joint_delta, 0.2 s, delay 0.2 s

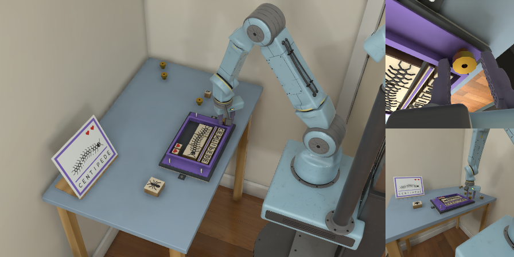R joints 7 32 -8 130 8 21 14, 433 -87 48, 0 0 -100, -71 -71 0, 35. Torso joints 461. Base. Camera 34 1140 1331, 27 -64 -72, -92 -39 0

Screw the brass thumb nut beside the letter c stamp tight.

R589488613528310473200500
